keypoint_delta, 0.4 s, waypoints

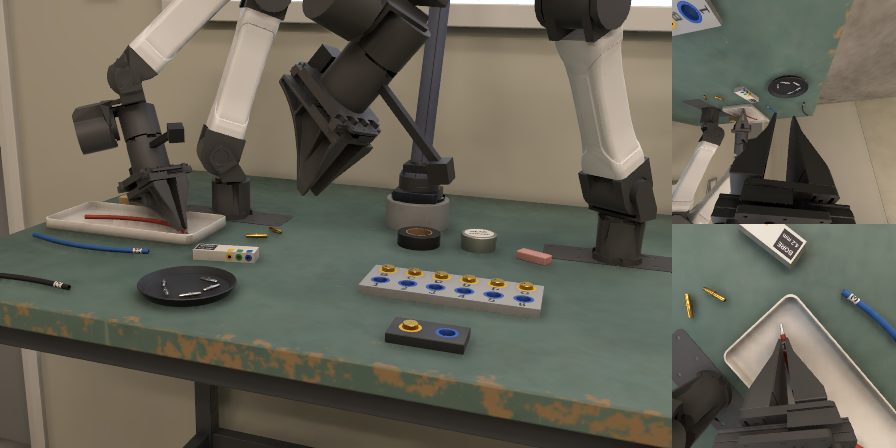R -225 290 1031, 29 90 -32, -74 0 -67, 6. L -21 165 747, -60 76 26, -58 -18 -80, 20. Camera 309, 1 27 96, 100 -2 0

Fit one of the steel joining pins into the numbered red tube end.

R500500500513500513487501489 L500500500
